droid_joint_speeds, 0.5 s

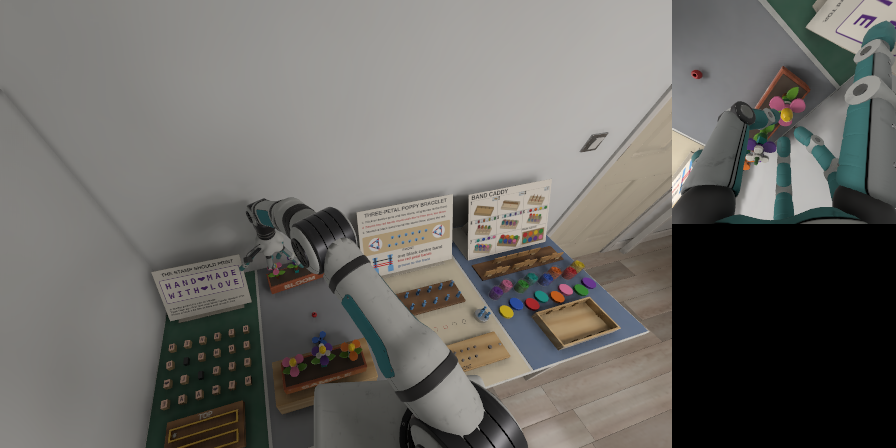R joints -33 68 58 0 54 32, 643 384 170, 0 0 -100, 100 2 0, 27, tips 0 -21 146, 109 -36 132, 13 17 147, -13 18 146, -107 -35 135. Torso joints 824. Base. Camera 24 186 1009, 69 -4 -73, -5 -100 0

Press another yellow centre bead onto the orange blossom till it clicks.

[0.17, -0.40, 0.92, 0.00, -0.52, -0.15, 0.83, 0.000, 0.000, 0.000, -0.001, 0.001, 0.002, 0.000, 0.000, 0.000, 0.000, 0.000, 0.000, 0.000, 0.000, 0.000, 0.000, 0.000, 0.000, 0.000]
